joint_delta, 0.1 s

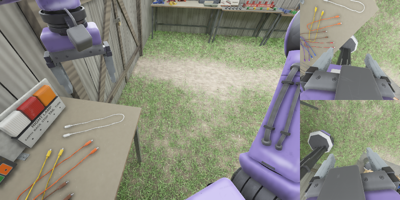R joints 151 17 -87 77 60 -102 -57, 217 -696 347, 0 0 -100, 0 -100 0, 94. L joints 156 4 55 75 16 -114 88, 422 -5 423, 0 0 -100, 0 -100 0, 94. Torso joints 749. Base. Head -24 46. Camera 121 -34 627, 64 -28 -72, -40 -91 0

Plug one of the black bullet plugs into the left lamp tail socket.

R500498500502500501500500 L502503500504499501500500 B500500541
